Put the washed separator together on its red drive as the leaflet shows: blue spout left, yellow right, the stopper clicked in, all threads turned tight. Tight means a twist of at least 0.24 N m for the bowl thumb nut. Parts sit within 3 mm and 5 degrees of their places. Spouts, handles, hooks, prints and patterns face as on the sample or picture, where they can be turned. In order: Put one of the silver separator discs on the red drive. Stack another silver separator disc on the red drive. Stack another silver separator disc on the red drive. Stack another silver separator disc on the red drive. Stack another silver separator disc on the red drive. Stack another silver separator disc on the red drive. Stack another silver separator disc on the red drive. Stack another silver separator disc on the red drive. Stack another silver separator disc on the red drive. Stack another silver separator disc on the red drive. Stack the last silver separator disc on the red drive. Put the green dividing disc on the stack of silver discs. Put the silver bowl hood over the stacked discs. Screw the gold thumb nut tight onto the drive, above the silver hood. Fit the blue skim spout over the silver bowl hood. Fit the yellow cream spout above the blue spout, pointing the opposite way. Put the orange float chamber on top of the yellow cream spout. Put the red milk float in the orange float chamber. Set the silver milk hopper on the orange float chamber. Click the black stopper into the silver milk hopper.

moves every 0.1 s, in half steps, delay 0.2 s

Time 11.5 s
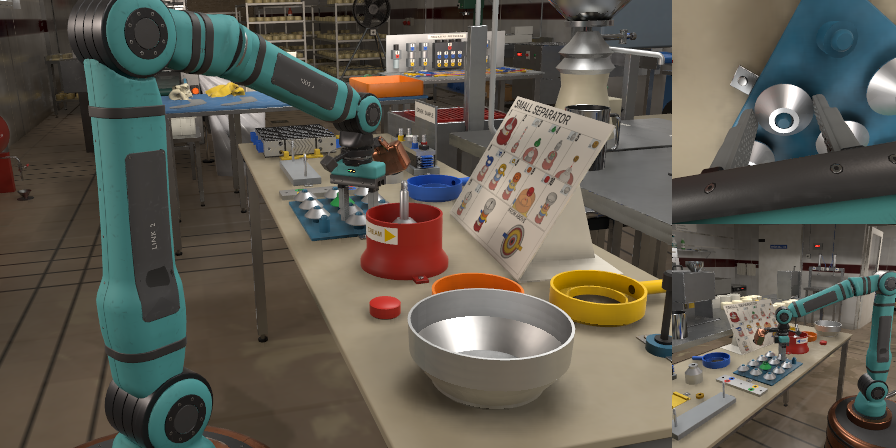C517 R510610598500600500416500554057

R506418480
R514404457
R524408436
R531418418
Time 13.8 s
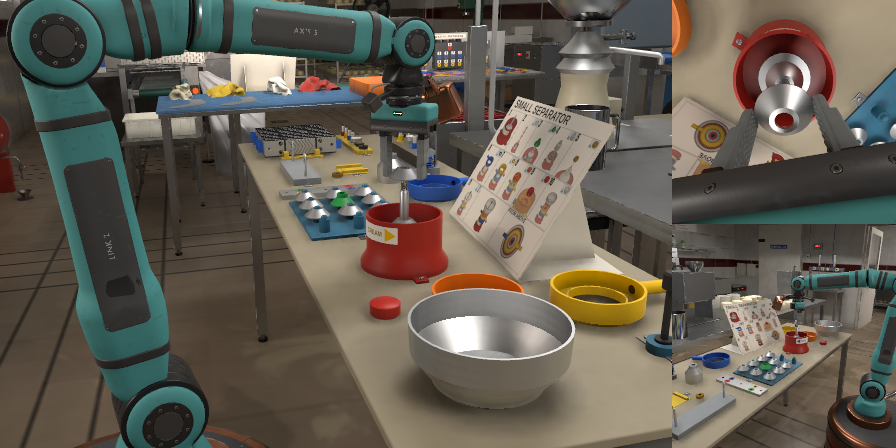C517 R530574546500600500416500554057

R500576500
R499586499
R499582499
R497564500
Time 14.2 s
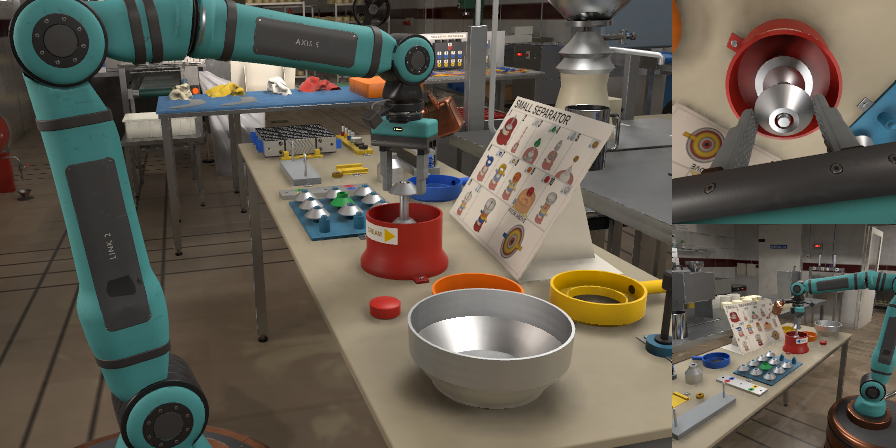C517 R530585547500600500416500554057

R497542500
R499520499
R497506497500498500510
R499500499
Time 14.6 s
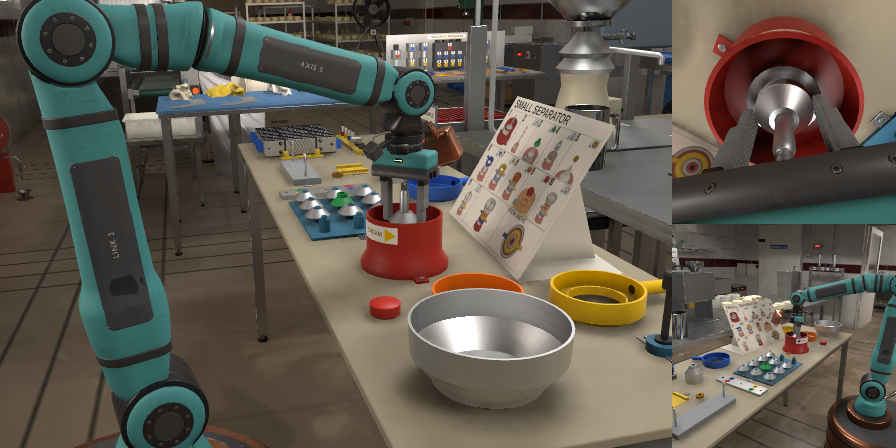C517 R530596547500600500416500554057

hold
hold
hold
hold
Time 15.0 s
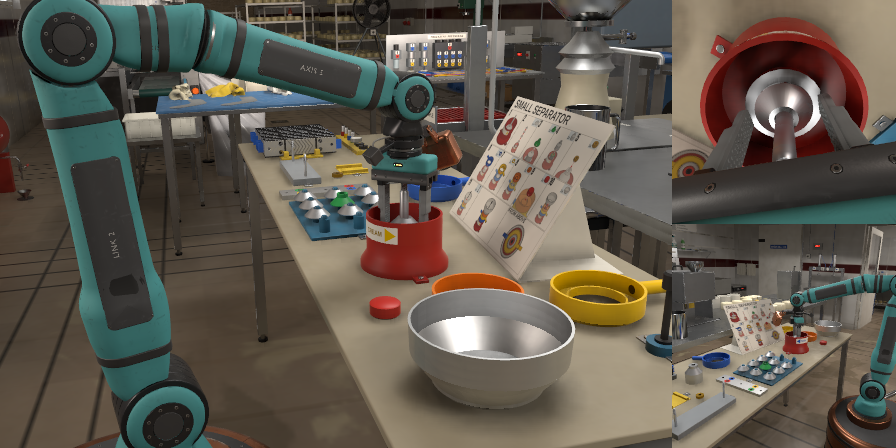C517 R530597546500600500415500553067

R499480499
R499458499
R497424500
R497402503
R497398525
R499414552
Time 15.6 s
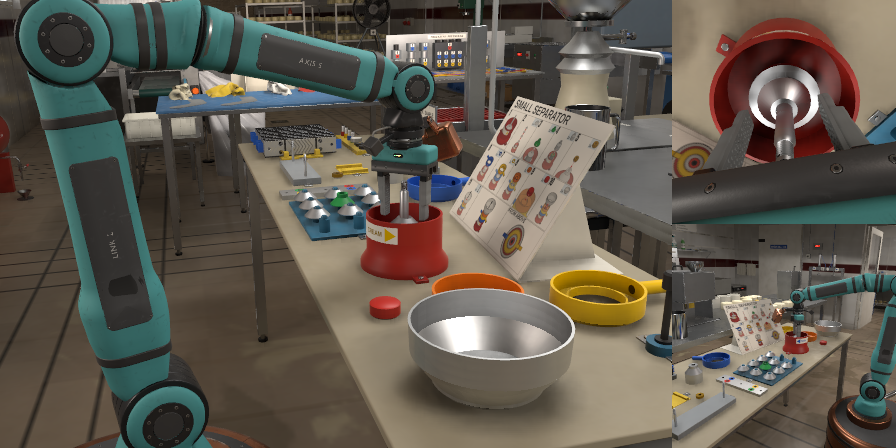C517 R530588546500600500415500553067

R499458583
R498500605
R497530615
R497540617
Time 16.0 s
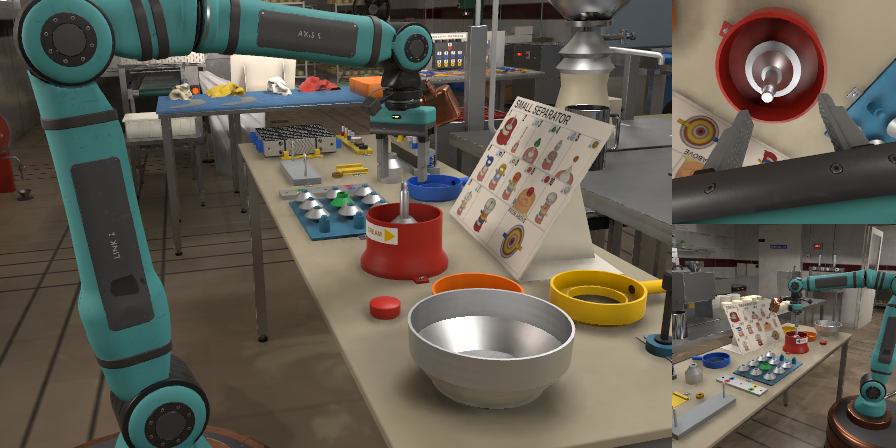C517 R530576556500600500415500553067

R497542617
R495542619
R495542619
R497546617
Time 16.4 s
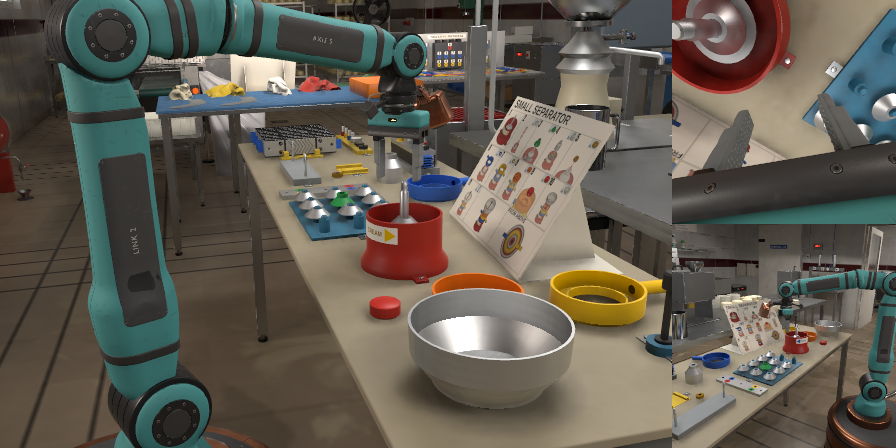C517 R529583577500600499415500553067

R498560602
R499574583
R498572551
R499560524
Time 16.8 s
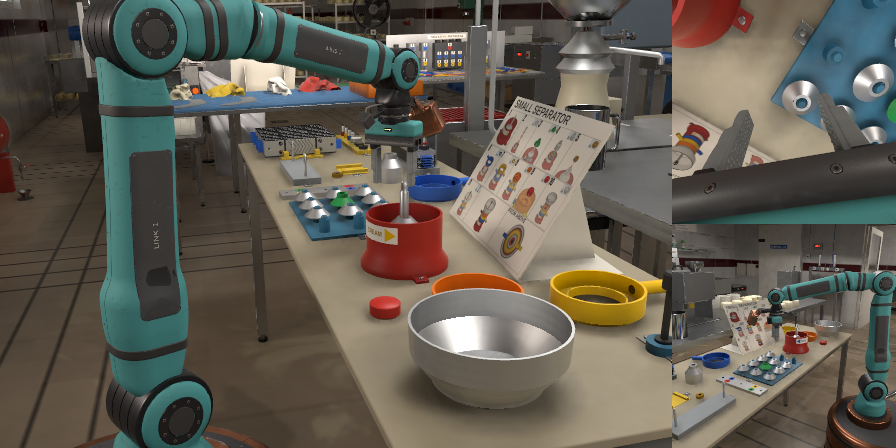C517 R529592597500600499415500553067

R497536506
hold
hold
hold
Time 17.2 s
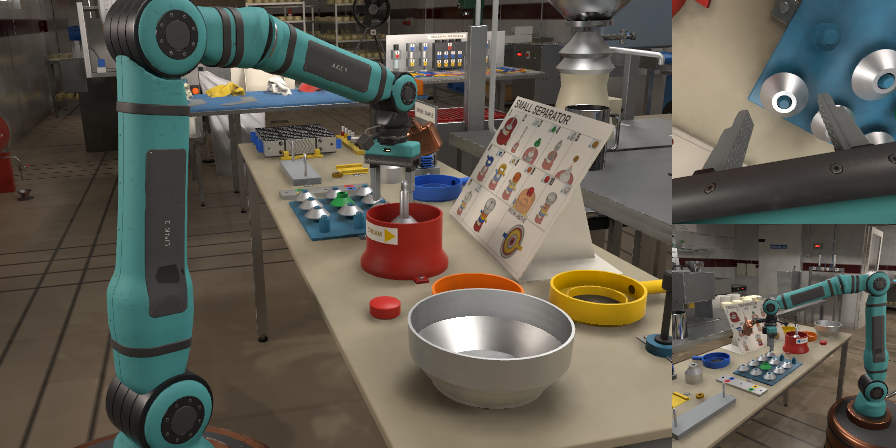C517 R529602602500600500415500553067

R499514499
R499532499
R501544499
R501544499
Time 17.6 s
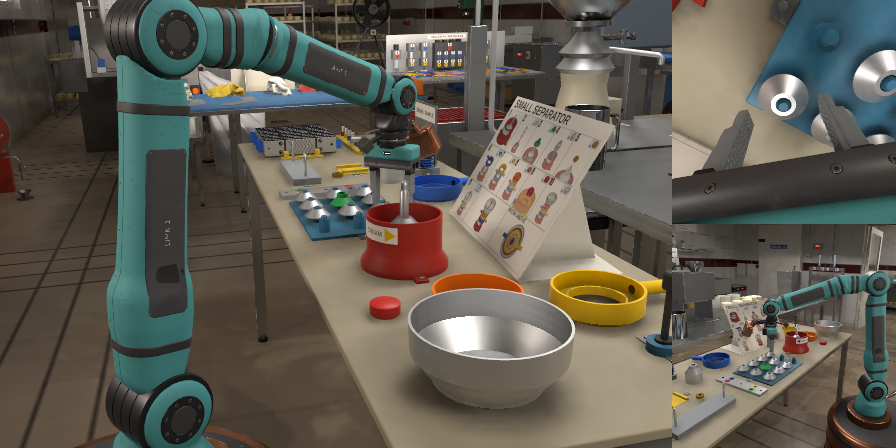C517 R529604602500600500415500553067

R499528499
R499514499
R499502499
hold
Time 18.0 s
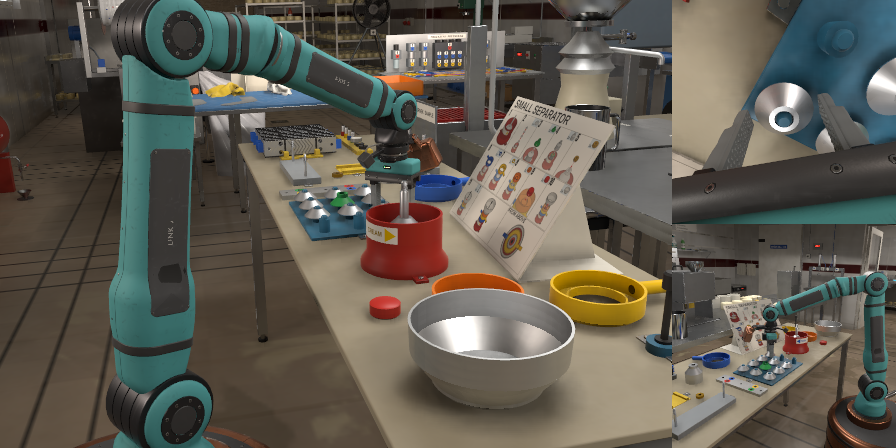C517 R529610602500600500415500553067

R499498499500502500487
hold
hold
hold
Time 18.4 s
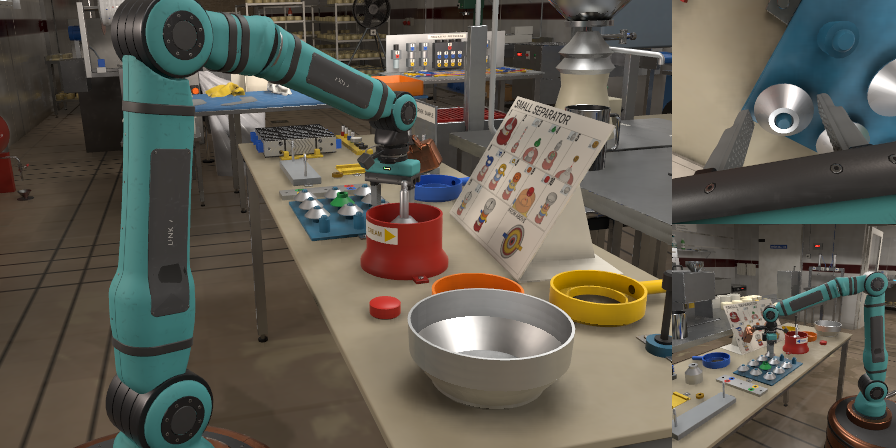C517 R529611602500600500416500554057

R499494499
R499480499501500499495
R499460496
R500430486
R500408469
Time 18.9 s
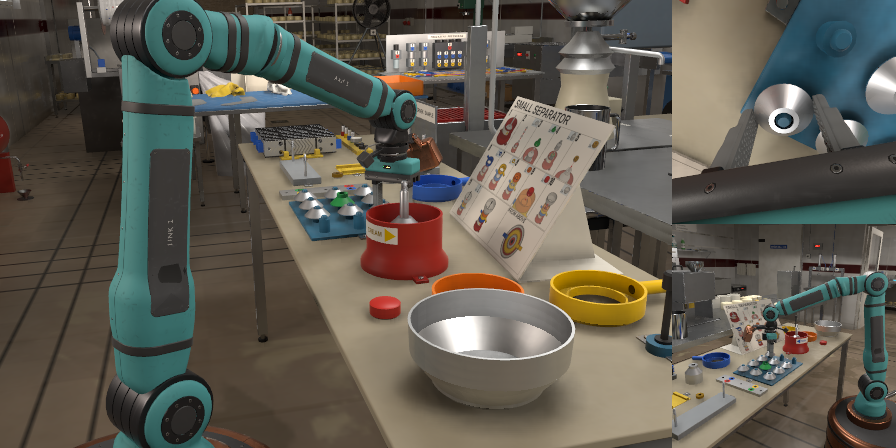C517 R529608602500600500416500554057

R500402443
R499412418
R501420402
R502424398
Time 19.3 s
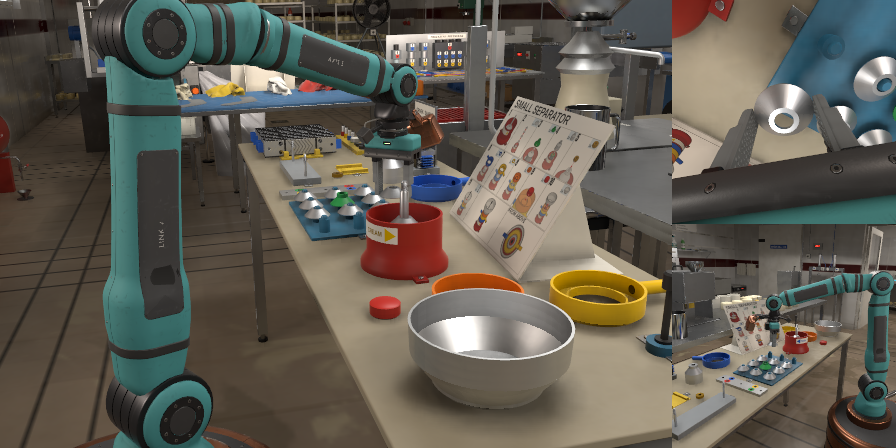C517 R529593594501600501416500554057

R501424397
R501426397
R499434393
R501446388
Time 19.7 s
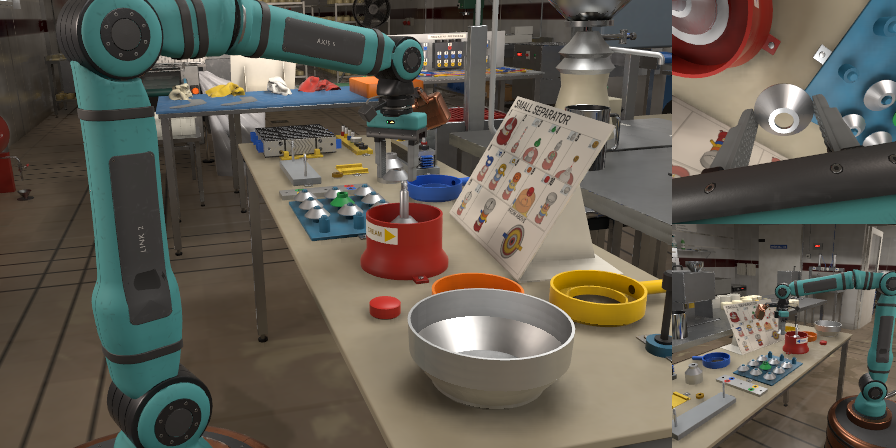C517 R530580576500600501416500554057

R501468383
R499486384
R498502402
R500508429
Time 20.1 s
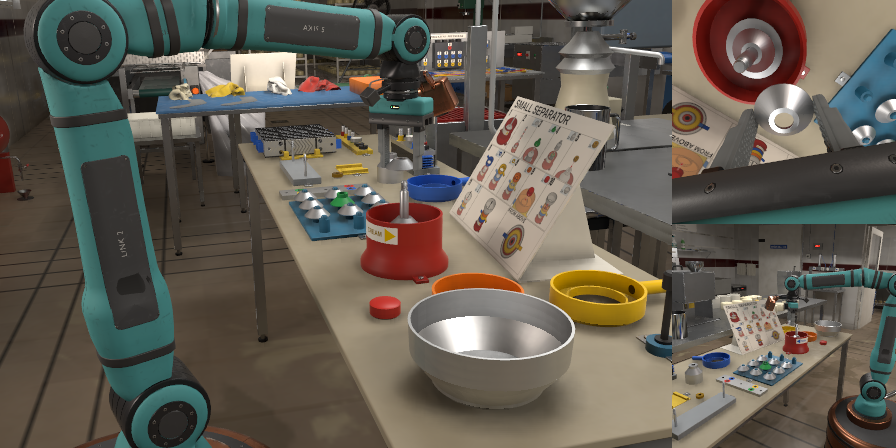C517 R530573556500600501416500554057

R500508460
hold
R499500496
hold
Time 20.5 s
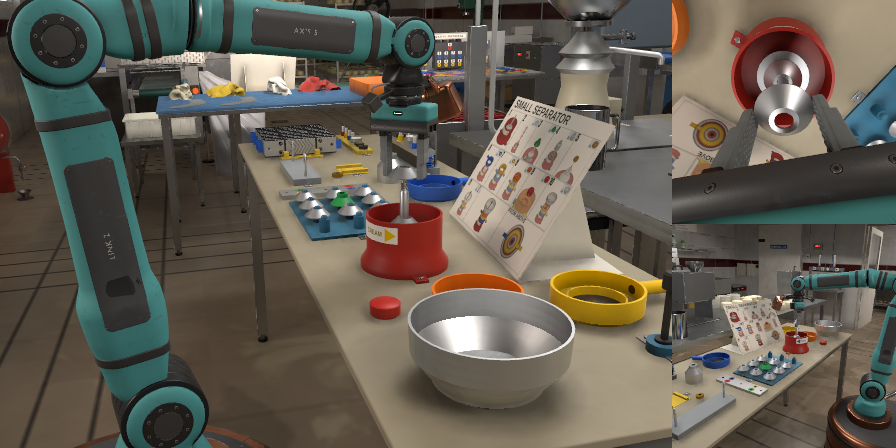C517 R530574547500600501416500554057

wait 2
R497514500
R497532500
R499558499
R499574499
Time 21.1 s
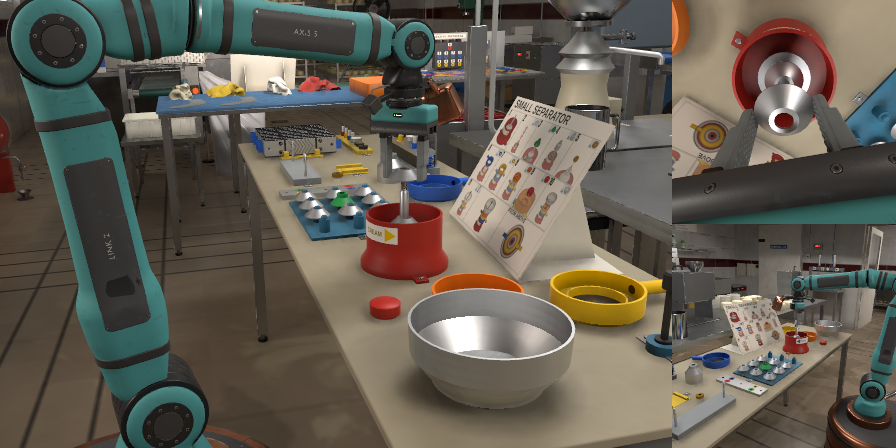C517 R530577547500600500416500554057

R499584499
R497582500
R497564500
R497542500
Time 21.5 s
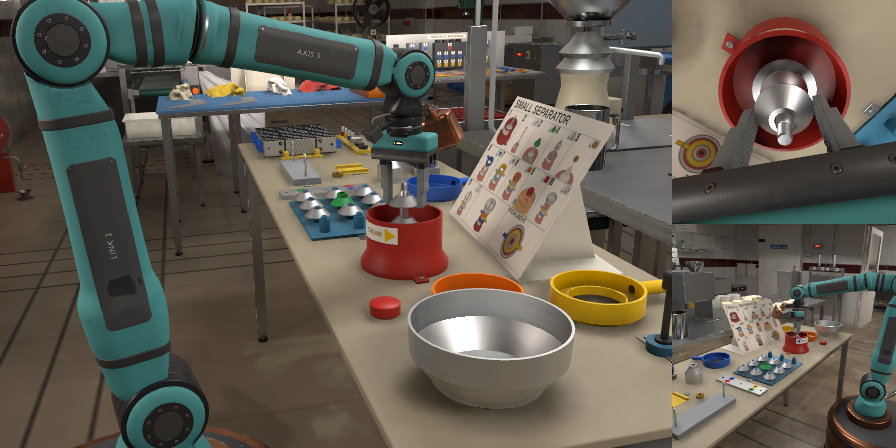C517 R530591547500600500416500554057

R499518499
R499506499500500500510
hold
hold
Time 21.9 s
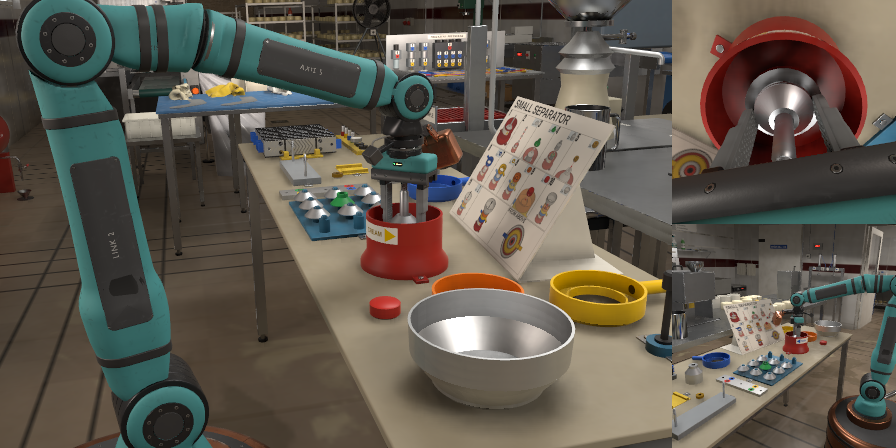C517 R530596547500600500416500554067

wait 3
R499480499
R499456499
R497420500
R494396503
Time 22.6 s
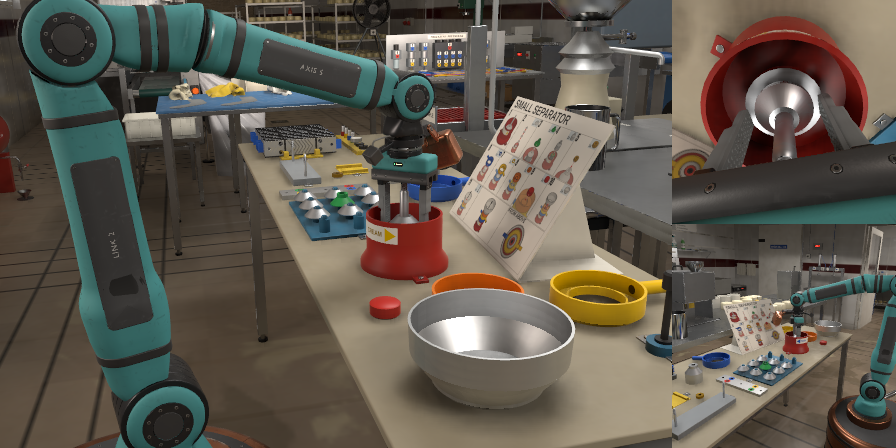C517 R530595547500600500416500554067

R483388523
R468402547
R451434575
R438466594
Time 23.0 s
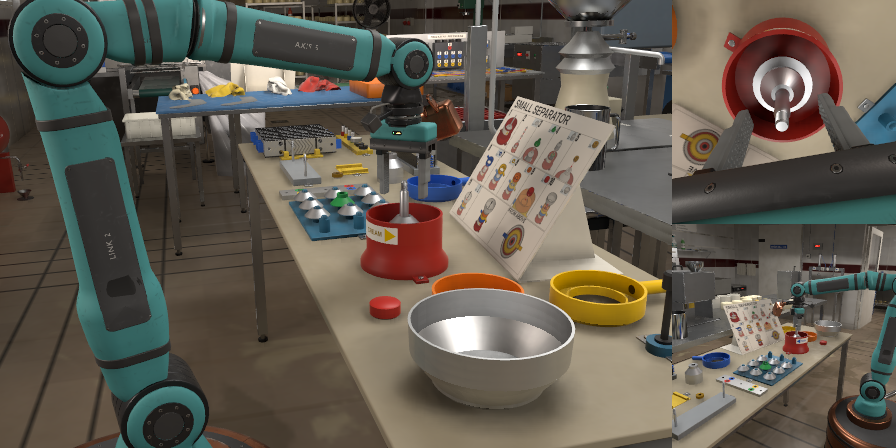C517 R529578549500600500416500554067

R430488605
R427496608
R426498609
R427500611
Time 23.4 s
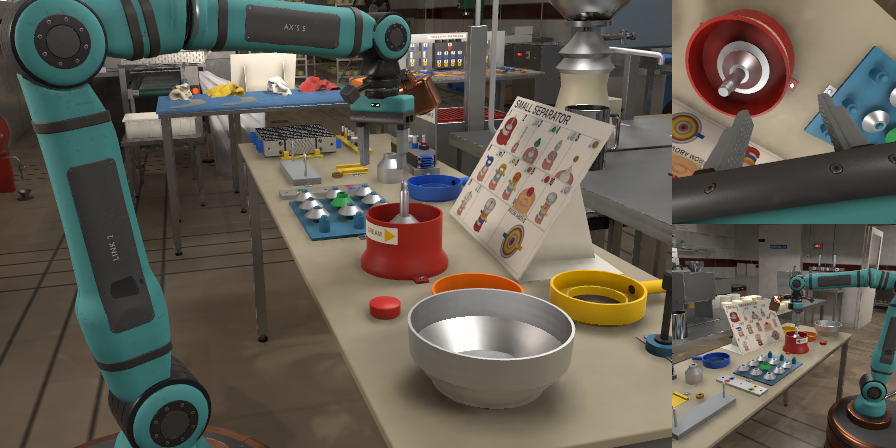C517 R518572565501600500416501554067

R427500611501498501500
R427500611
R429500609
R429502609
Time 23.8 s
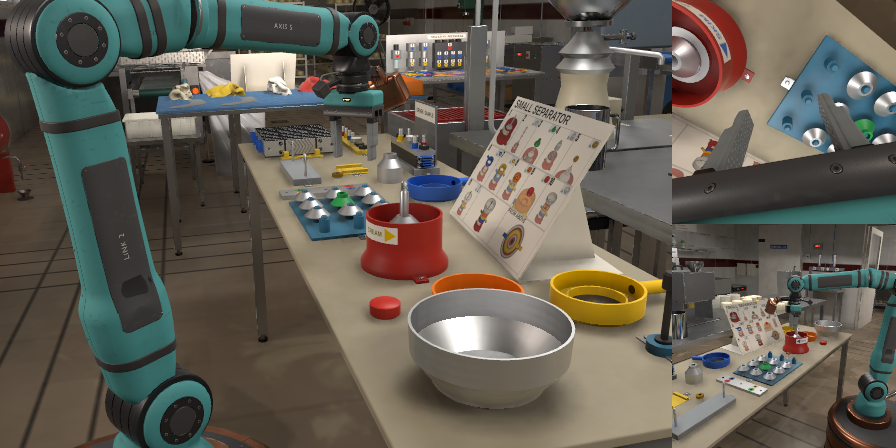C517 R506572584501600500415501553067

R429512607
R433528599
R448560575
R469594548
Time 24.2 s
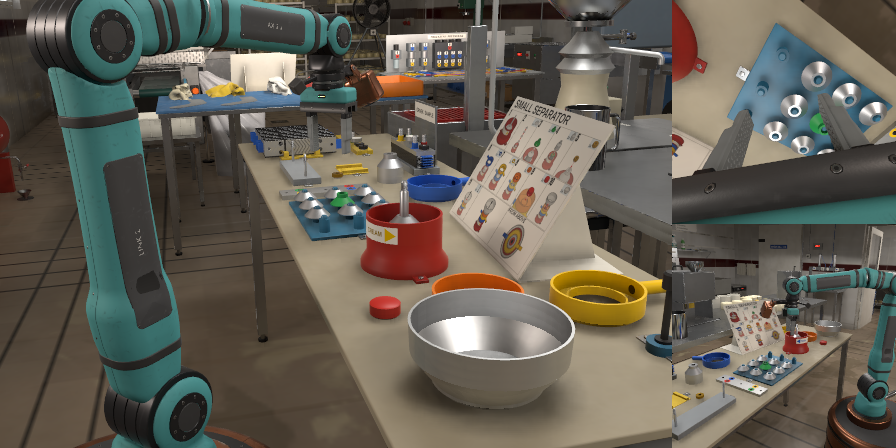C517 R493573603501600500415501553067

R485618521
R494622506
R497602500
R500574497
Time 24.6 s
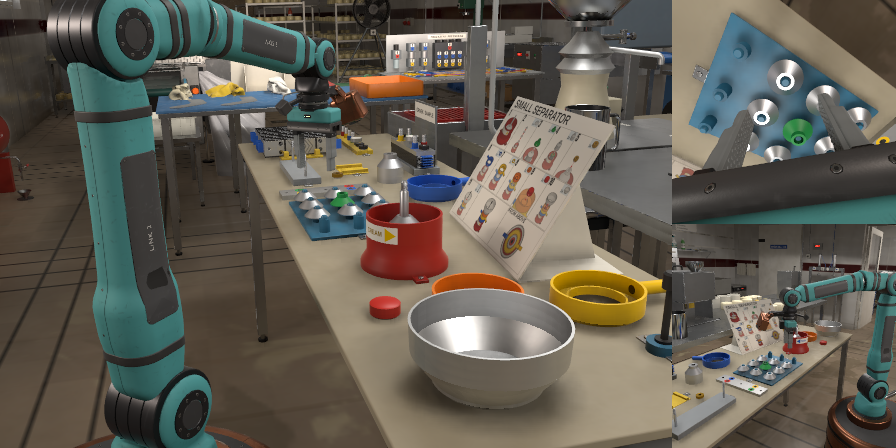C517 R488589612500600500415500553067

R500540497
hold
R499502499
hold
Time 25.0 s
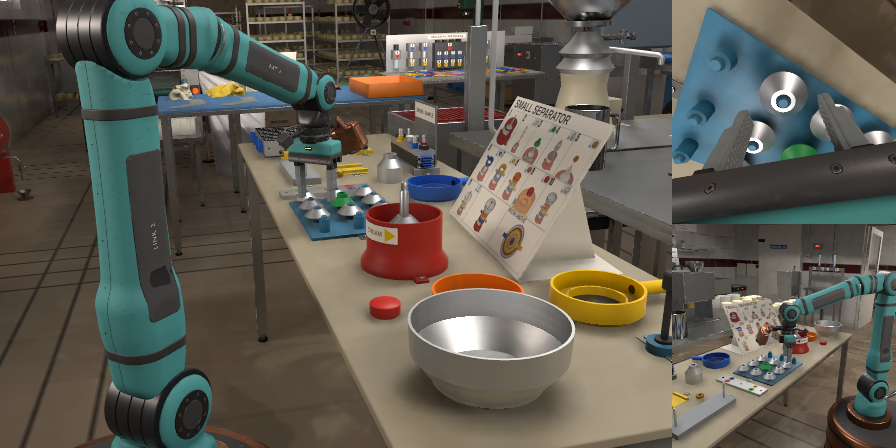C517 R488602612500600500415500553067

hold
R500514497
R500530497
R500544497
R499544499
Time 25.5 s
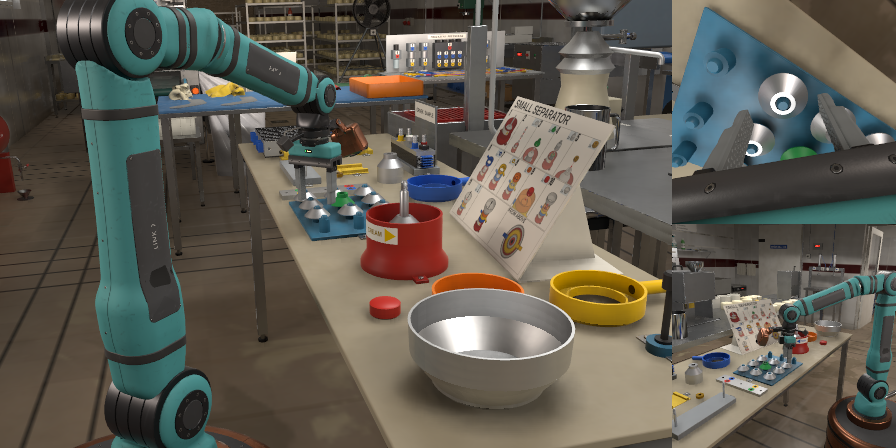C517 R488603612500600500415500553067

R497530497
hold
hold
hold
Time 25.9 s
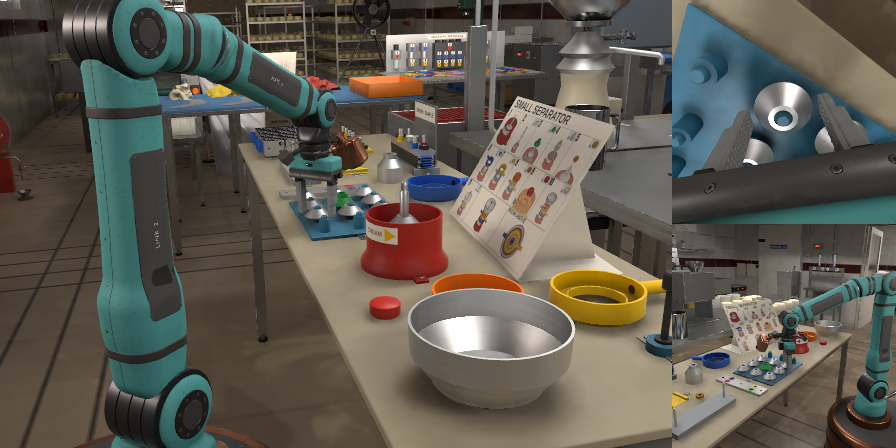C517 R488611612500600500415500553067

R500498497500500500487
hold
hold
hold
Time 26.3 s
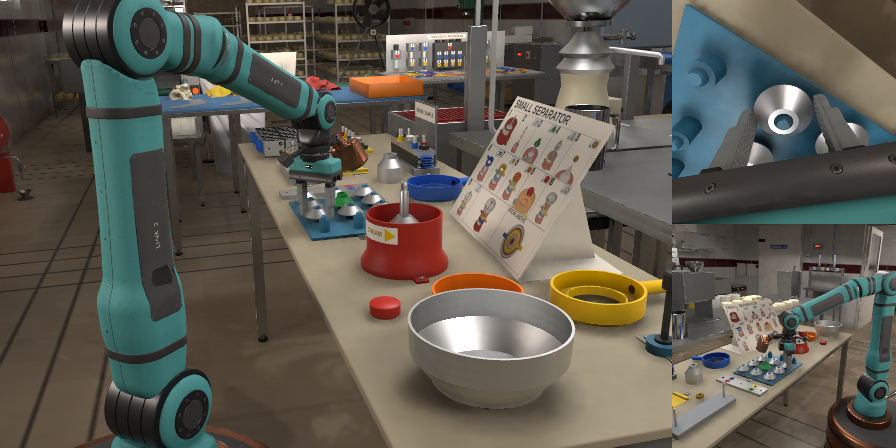C517 R487611612500600500415500553057

R500486500
R500466500500500500495
R506440489
R517416469
R534408443
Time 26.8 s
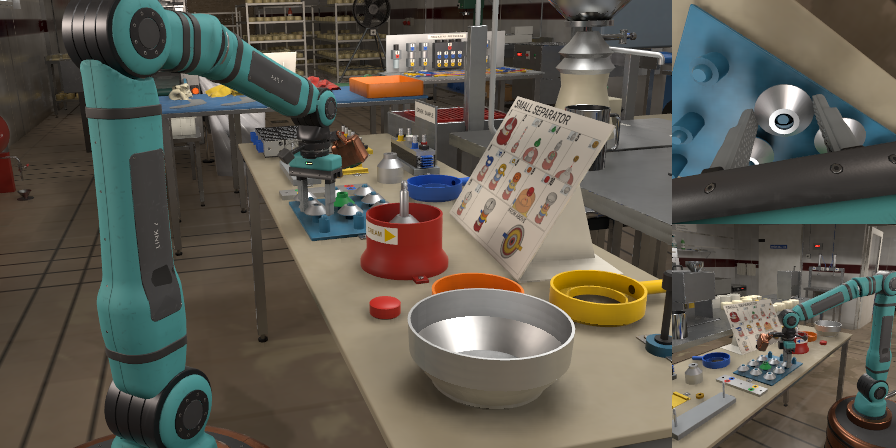C517 R488606612500600500415500553057

R550418420
R560430405
R566440396
R566440393
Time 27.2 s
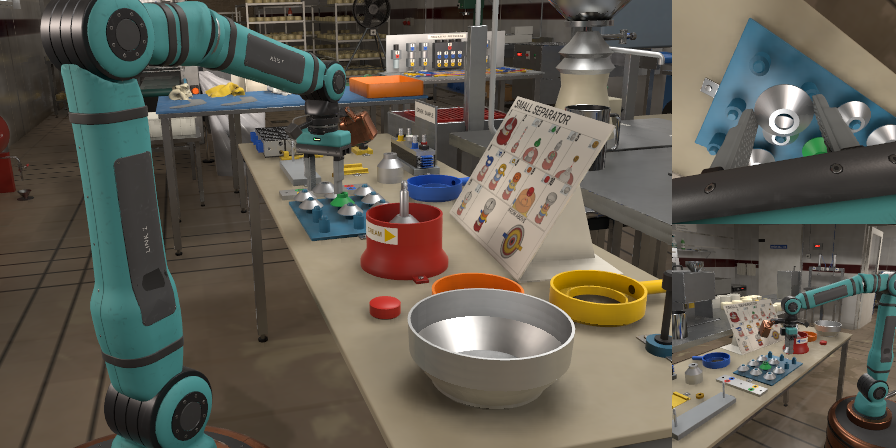C517 R495592600500600501415499553057

R566442393
R566440393
R566442393
R567444392
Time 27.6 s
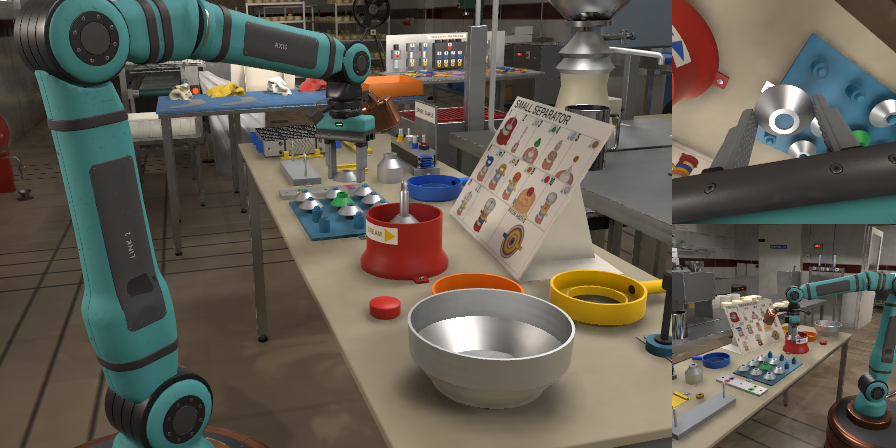C517 R507582582499600501415499553057

R569450391
R570464389
R571484388
R564500398
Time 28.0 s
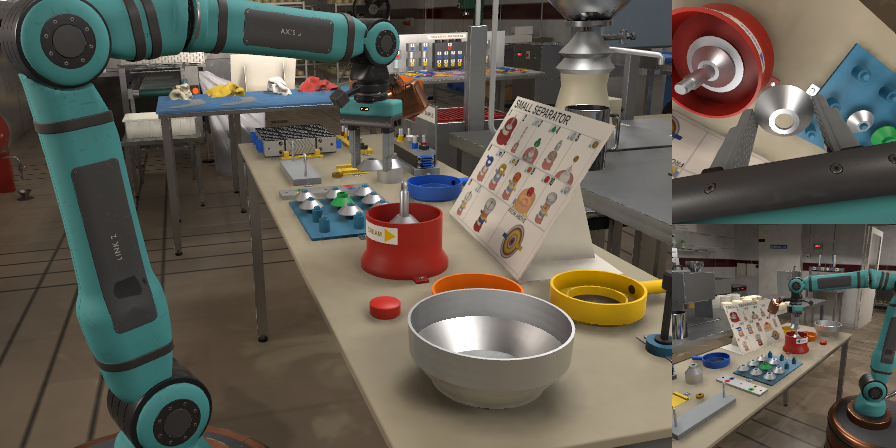C517 R519573563499600501415499553057

R552510416
R534510443
hold
hold
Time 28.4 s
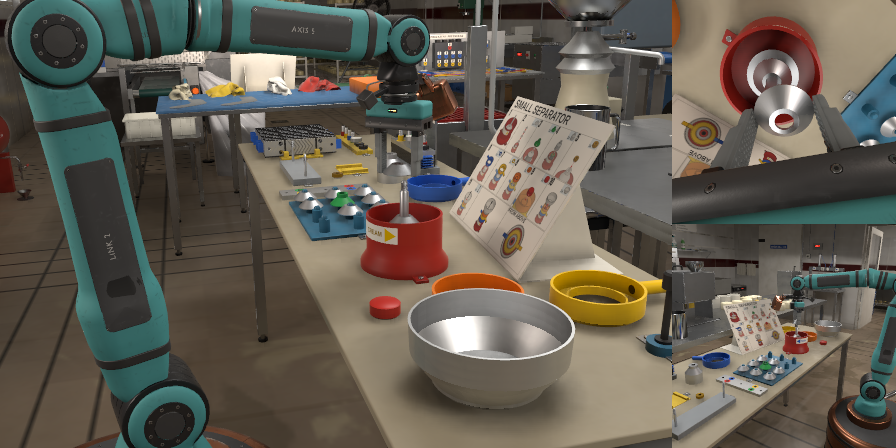C517 R529574548500600501415499553057

hold
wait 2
R499514499
R499532499
R499556499
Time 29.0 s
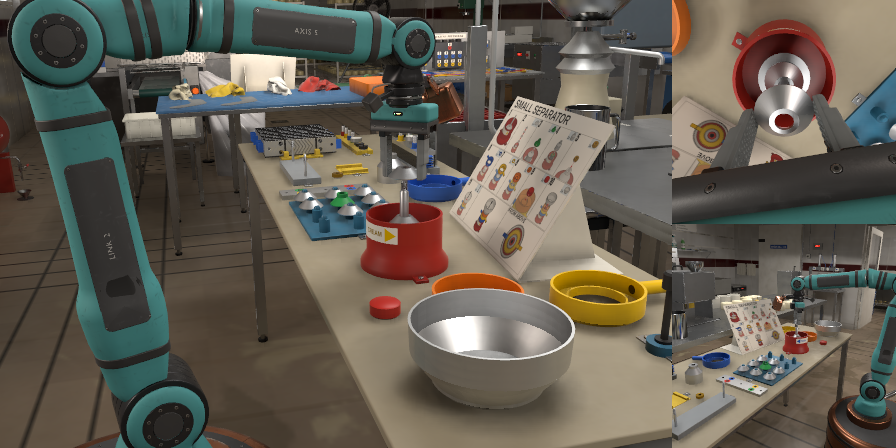C517 R530574546500600500415500553057

R499574499
R499582499
R497578500
R497560500
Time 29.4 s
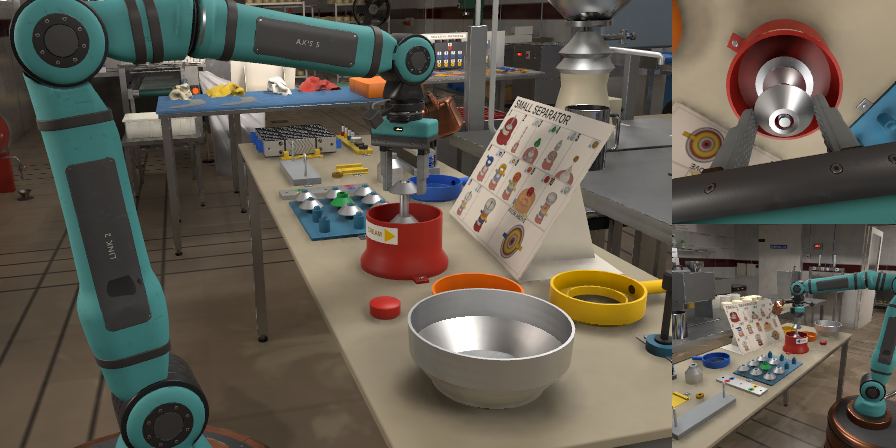C517 R530585546500600500415500553057

R497540500
R499520499
R499508499500500500510
R499500499
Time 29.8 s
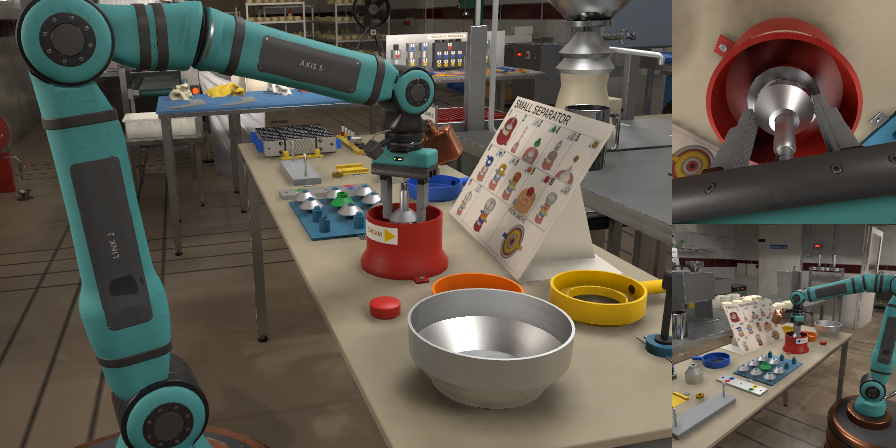C517 R530595546500600500415500553057

hold
hold
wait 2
R497476500
R497452500
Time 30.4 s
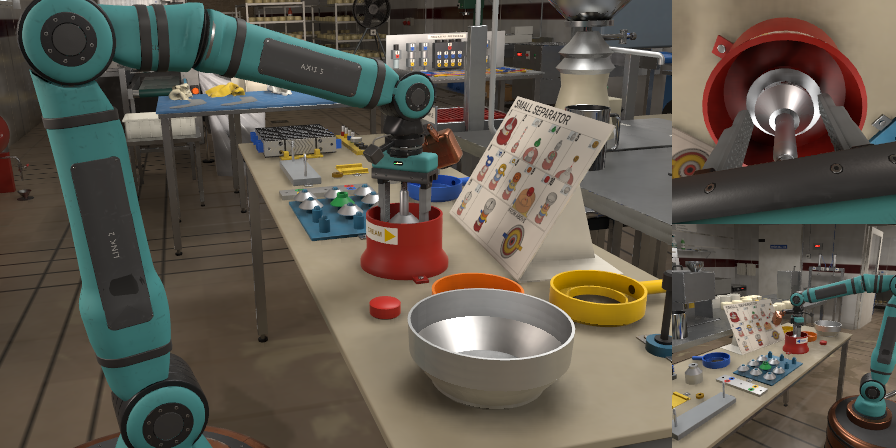C517 R530596546500600500415500553067

R497414500
R496390507
R488390535
R475410568
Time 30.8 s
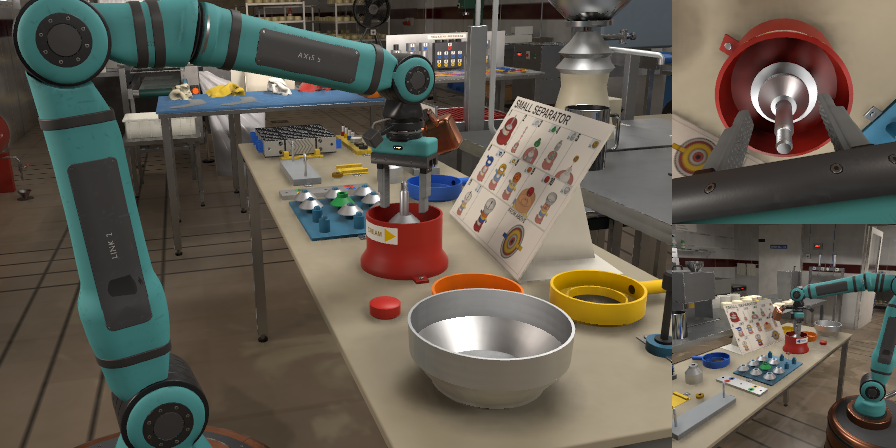C517 R530584547500600500415500553067

R465446601
R458474619
R456492628
R454498629
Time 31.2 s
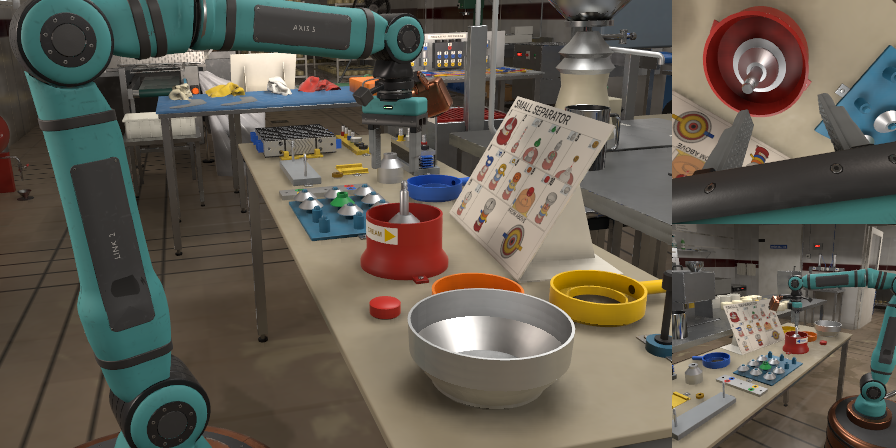C517 R525572562500600500415500553067

R456500630
R454500632
R454500632
R453500630
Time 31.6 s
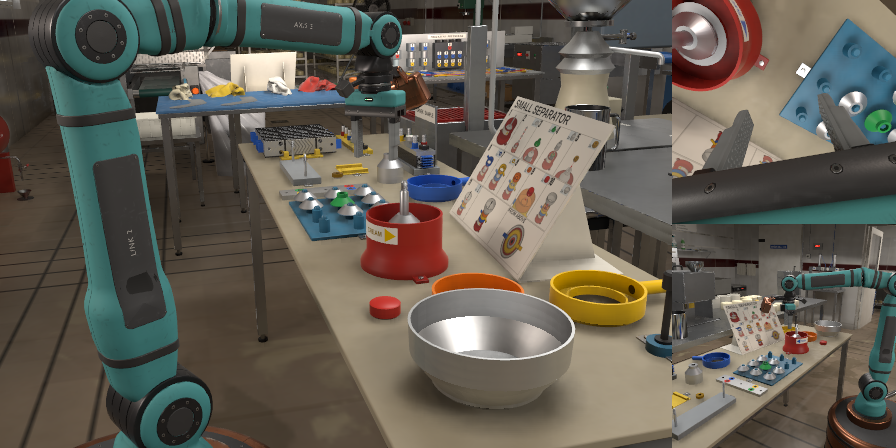C517 R517572584500600499415501553067

R454506629
R457520623
R465554598
R476590567
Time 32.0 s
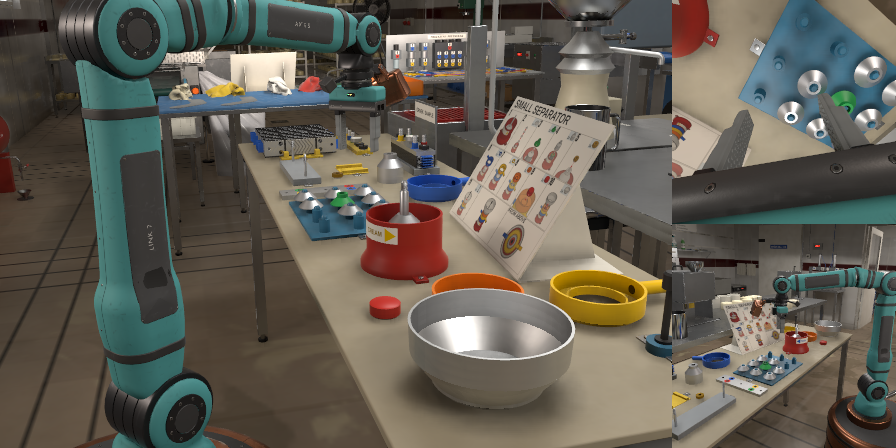C517 R509573607500600499415501553067

R487620533
R494626511
R499608501
R499580499
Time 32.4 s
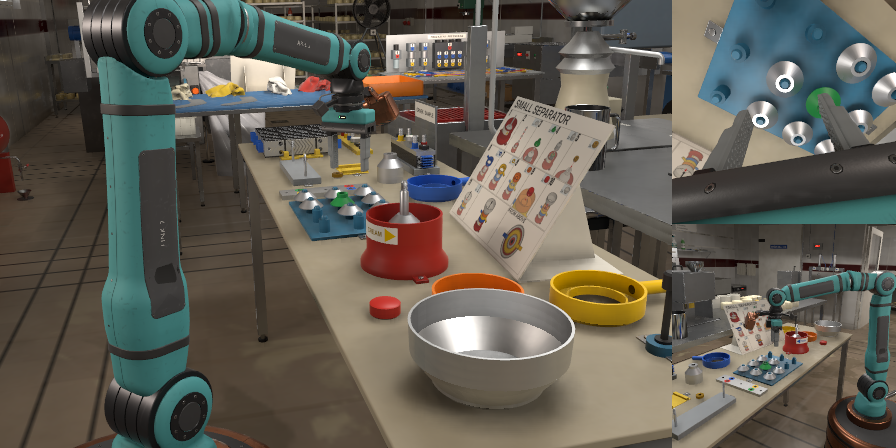C517 R506591616500600499415500553067

R500544497
R499518496
hold
R499498499
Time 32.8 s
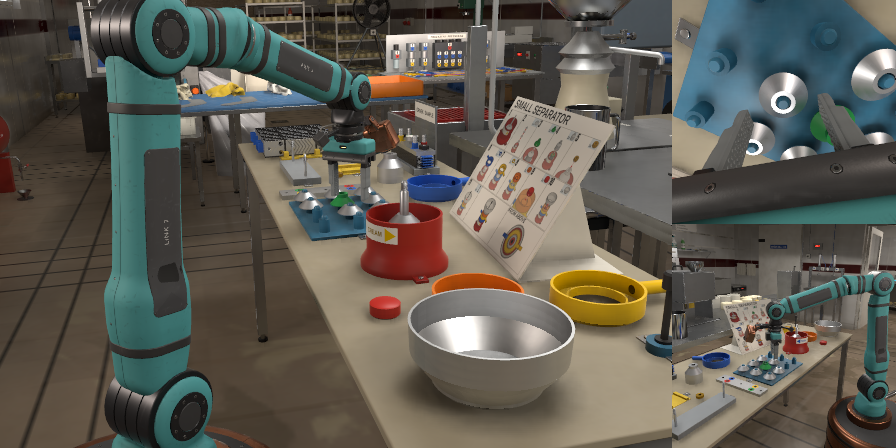C517 R506602616500600500415500553067

hold
R499500499
R500514497
R500530497
R501542499500502500500
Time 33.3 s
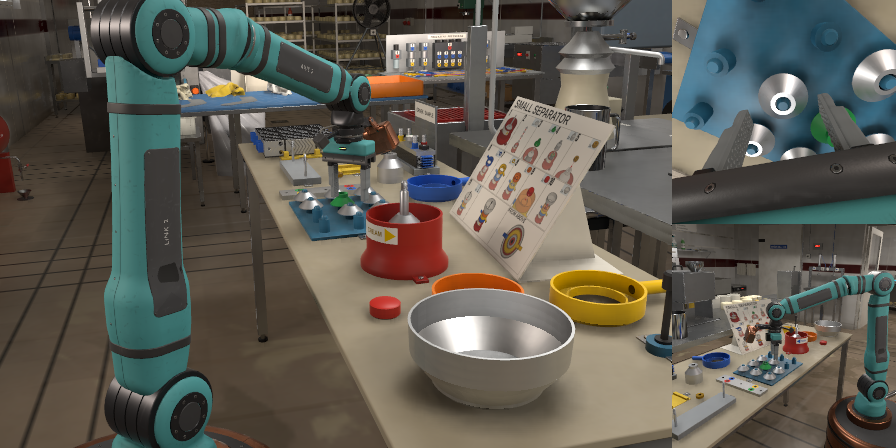C517 R506603616500600500415500553067

R499544499
R499530499
R499512499501500499500
hold
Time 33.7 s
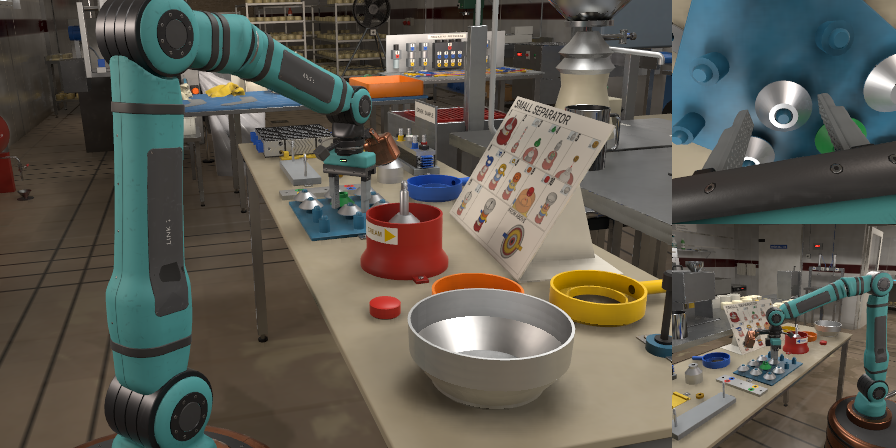C517 R506610616500600500416500554067

hold
hold
R500498497500500500487
hold
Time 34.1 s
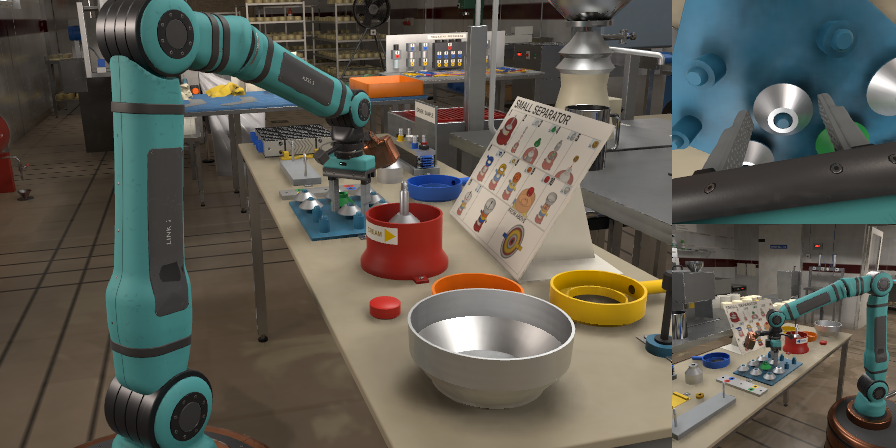C517 R506611616500600500416500553067

hold
hold
R499488499
R499470499500500500495
R503442489
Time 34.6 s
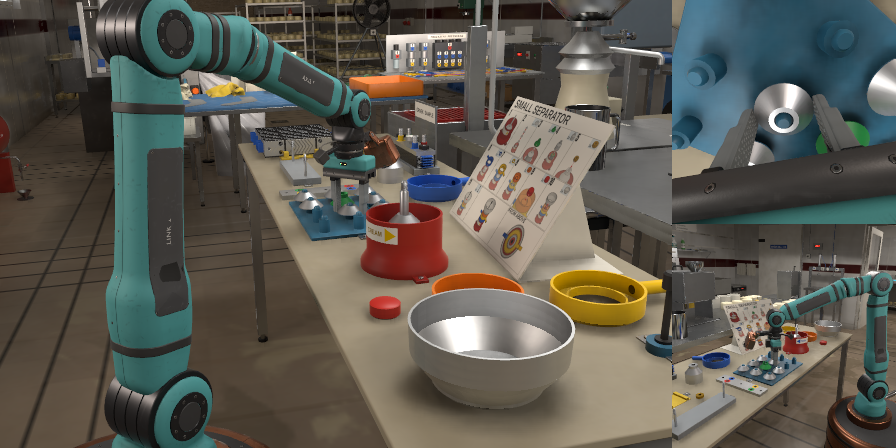C517 R506611616500600500416500553057

R508416472
R518408445
R526416416
R533428398
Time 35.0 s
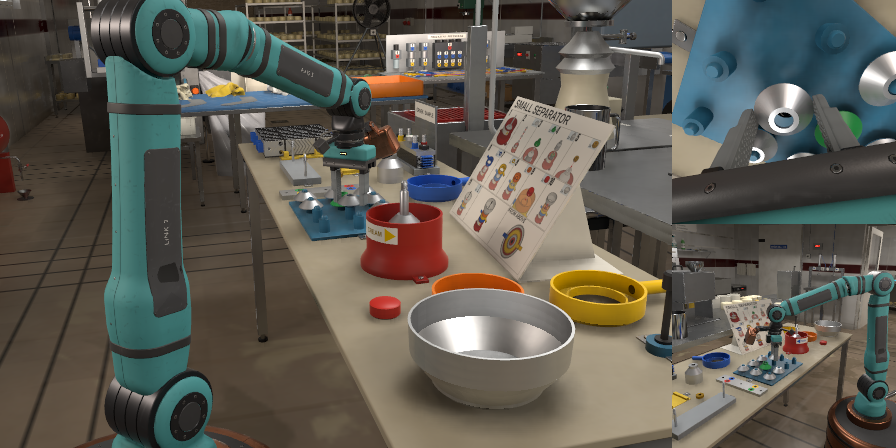C517 R507600614500600500416500554057

R536436389
R536440387
R536440387
R537440385
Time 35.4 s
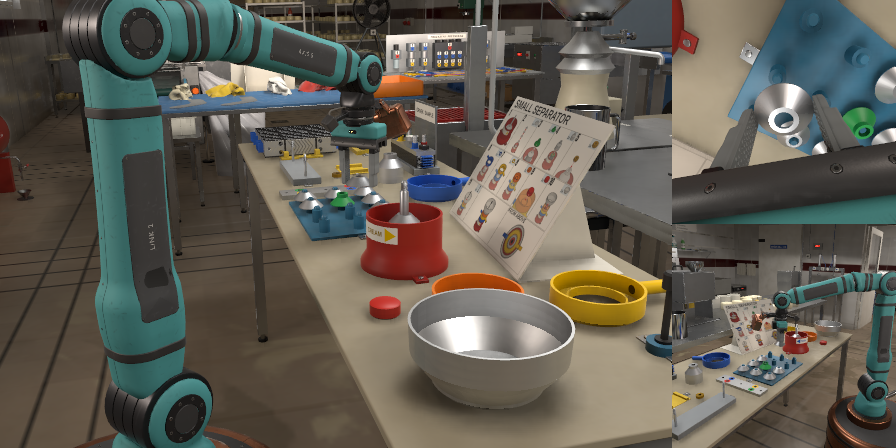C517 R513588596500600501416500554057

R537440385
R537444385
R539452384
R539466381
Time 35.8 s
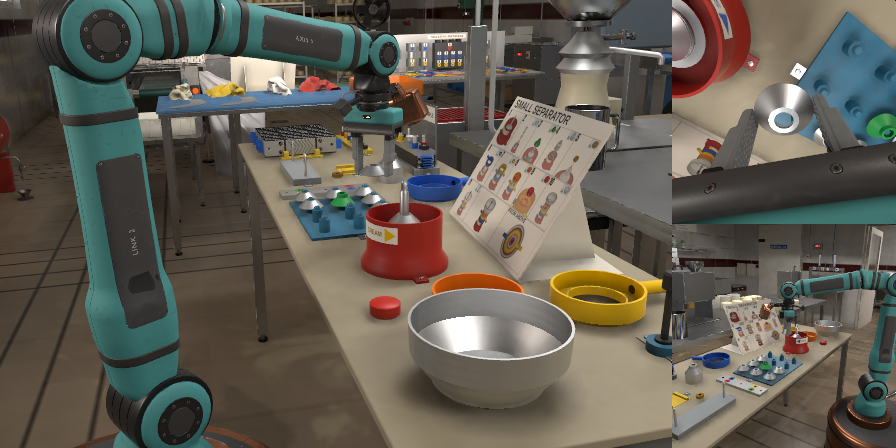C517 R520578577500600501416499554057

R539484378
R535498391
R528508412
R518510442
